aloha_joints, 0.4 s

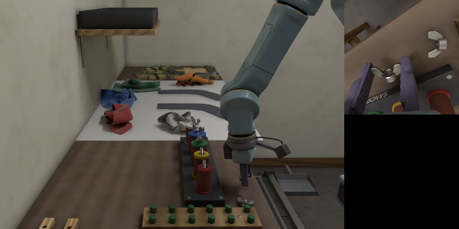R joints 8 32 5 123 -10 38 8, 454 -18 39, -13 5 -99, 35 94 0, 37. Torso joints 467. Base. Camera 635 700 444, -1 -95 -32, -100 1 0
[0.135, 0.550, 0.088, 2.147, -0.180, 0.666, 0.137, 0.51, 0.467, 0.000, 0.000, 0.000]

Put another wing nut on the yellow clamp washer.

[0.318, 0.599, 0.114, 1.938, 0.008, 1.163, 0.212, 0.38, 0.468, 0.000, 0.000, 0.000]
